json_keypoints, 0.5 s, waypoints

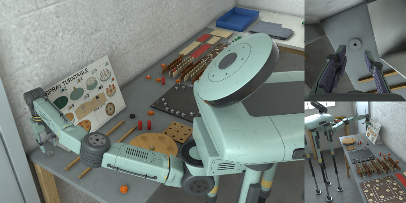R 801 -344 63, -1 0 -100, -87 -50 1, 40. Base. Camera 468 742 992, -10 -82 -56, -99 12 -1
{"arm": {"points": [801.8, -344.1, 183.0, 826.7, -329.4, 62.8, 774.5, -359.1, 63.3]}, "base": [0.0, 0.0, 0.000]}

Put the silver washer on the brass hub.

{"arm": {"points": [799.4, -346.3, 137.8, 829.1, -335.6, 18.2, 777.0, -365.4, 17.6]}}
